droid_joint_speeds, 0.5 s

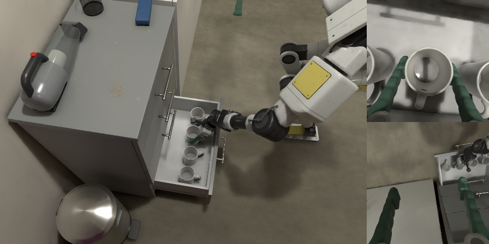R joints 168 1 -92 98 -84 33 -171, 521 19 825, -2 0 -100, 0 100 0, 124. L joints 78 30 -87 61 -5 -31 -91, 647 300 167, 50 -1 -87, -2 -100 0, 79. Torso joints 111. Camera 567 977 1521, 9 -48 -87, -98 -17 -1

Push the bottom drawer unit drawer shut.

[0.00, 0.00, 0.00, 0.01, 0.00, 0.00, 0.00, 0.00, 0.00, 0.00, 0.00, 0.01, 0.00, 0.00, 0.00, 0.17, 0.000]
